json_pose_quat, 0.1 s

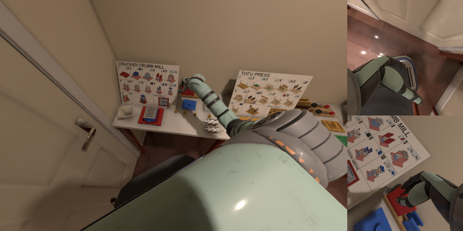R 522 -370 1010, 20 -5 -98, 94 -25 21, 20, tips 13 24 104, 18 59 106, 3 54 105. L 160 205 618, 53 -68 -51, 27 -43 86, 81, tips 13 10 103, 18 -89 104, 3 -90 105. Base. Head -29 57. Camera 52 -34 1562, 47 -26 -84, -48 -88 0
{"right": {"position": [0.522, -0.370, 1.010], "rotation": [0.082, 0.788, 0.606, 0.067], "gripper": 0.020, "thumb": [0.013, 0.024, 0.104], "index": [0.018, 0.059, 0.106], "middle": [0.003, 0.054, 0.105]}, "left": {"position": [0.160, 0.205, 0.618], "rotation": [0.464, 0.828, 0.260, 0.176], "gripper": 0.081, "thumb": [0.013, 0.010, 0.103], "index": [0.018, -0.089, 0.104], "middle": [0.003, -0.090, 0.105]}, "base": [0.000, 0.000, 0.000], "head": [-0.499, 0.999]}

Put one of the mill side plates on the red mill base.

{"right": {"position": [0.537, -0.400, 1.010], "rotation": [0.103, 0.831, 0.542, 0.067], "gripper": 0.016, "thumb": [0.013, 0.026, 0.103], "index": [0.018, 0.055, 0.105], "middle": [0.003, 0.053, 0.104]}, "left": {"rotation": [0.464, 0.828, 0.261, 0.175]}}
